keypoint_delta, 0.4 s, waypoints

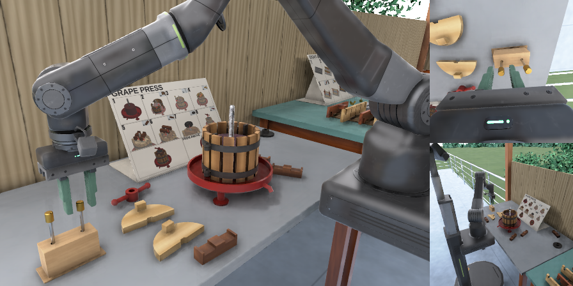R -254 316 524, -2 100 0, -72 -1 -70, 34. Base. Camera 440, 1 34 94, 100 -2 0

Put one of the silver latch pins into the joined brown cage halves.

R500500500476500476524501523 B500500500
